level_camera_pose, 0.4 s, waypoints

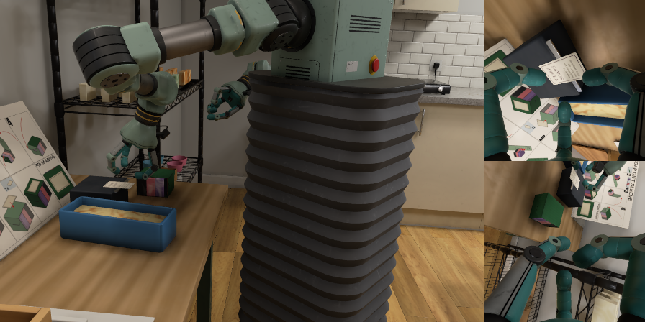R -84 260 1330, -62 52 -59, -74 -63 24, 10, tips 0 0 147, 16 10 108, -17 9 108. L -285 368 1069, -37 93 3, 92 37 -8, 48, tips 0 32 133, 28 -16 132, -28 -16 133. Base. Camera 1258, 1 29 96, 100 -4 0
R479565583438552441426437524010t500500500i500500500m500500500 L429592517463593503592537492048t500500500i500500500m500500500 B500500500

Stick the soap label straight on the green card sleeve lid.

L426601517463593503592537492048m500500499
